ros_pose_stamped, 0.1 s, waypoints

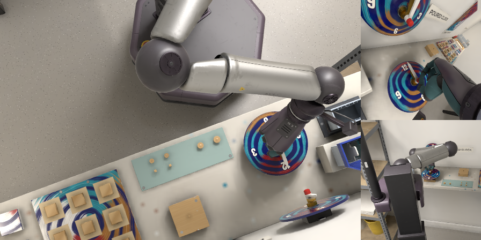R 478 -165 84, 1 0 -100, 22 -98 0, 0, tips 17 42 104, 19 52 106, 7 45 63, -10 43 56, -22 41 51. Base. Camera 411 -420 1320, -10 8 -99, 61 79 1
pose: {position: {x: 0.4780, y: -0.1651, z: 0.0836}, orientation: {x: 0.994, y: 0.108, z: 0.005, w: 0.000}}
gripper: {position: 0.0000}
thumb: {thumb_x: 0.0170, thumb_y: 0.0425, thumb_z: 0.1043}
index: {index_x: 0.0194, index_y: 0.0522, index_z: 0.1057}
middle: {middle_x: 0.0069, middle_y: 0.0448, middle_z: 0.0629}
ring: {ring_x: -0.0102, ring_y: 0.0431, ring_z: 0.0560}
little: {little_x: -0.0217, little_y: 0.0415, little_z: 0.0511}
base: {forward: 0.0000, left: 0.0000, turn_left: 0.000}

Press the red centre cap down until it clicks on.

pose: {position: {x: 0.4768, y: -0.1653, z: 0.0804}, orientation: {x: 0.994, y: 0.108, z: 0.001, w: 0.004}}
gripper: {position: 0.0012}
thumb: {thumb_x: 0.0232, thumb_y: 0.0700, thumb_z: 0.0796}
index: {index_x: 0.0266, index_y: 0.0244, index_z: 0.0821}
middle: {middle_x: 0.0069, middle_y: 0.0448, middle_z: 0.0628}
ring: {ring_x: -0.0107, ring_y: 0.0425, ring_z: 0.0565}
little: {little_x: -0.0213, little_y: 0.0415, little_z: 0.0511}
base: {forward: -0.0004, left: -0.0001, turn_left: 0.000}
